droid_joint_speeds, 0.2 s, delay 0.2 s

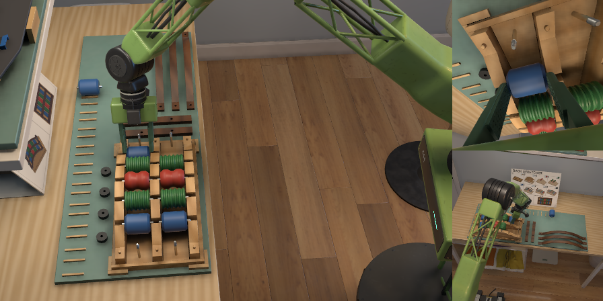R joints 7 50 93 26 46 -126, 914 -24 869, -6 32 -95, -98 -17 0, 57. Torso joints 648. Base. Camera 605 1011 2001, 5 -68 -73, -100 -9 1

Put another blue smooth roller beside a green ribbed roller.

[0.00, 0.00, 0.00, -0.01, 0.00, 0.00, 0.31, 0.000, 0.000, 0.000, 0.00]
